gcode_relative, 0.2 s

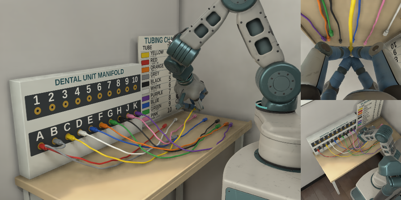R 455 -270 934, 10 -70 -71, 76 -40 51, 6, tips 0 -15 156, 15 0 157, 0 10 153, -7 0 152. Camera -70 745 1212, 58 -79 -23, -81 -59 -1

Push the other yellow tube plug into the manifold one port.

G91 G1 X2.8 Y45.9 Z29.4 A-0.1 B0.1 C7.3 S0.0
